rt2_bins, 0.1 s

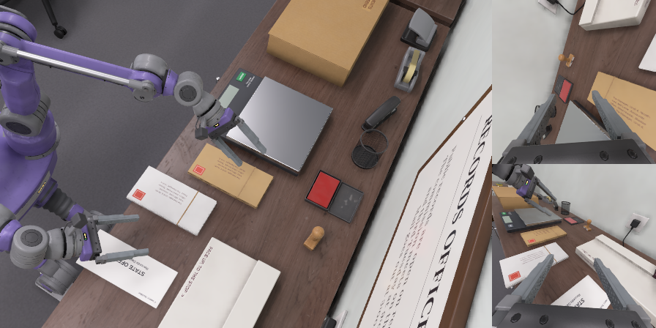R 444 -11 151, 64 66 -40, 74 -67 7, 80. L 572 314 152, 79 -4 -61, -57 -40 -72, 71. Camera 767 -311 1274, -15 46 -87, 88 46 10

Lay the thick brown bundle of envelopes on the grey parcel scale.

0 128 128 128 128 128 128 0 142 127 118 138 130 120 29
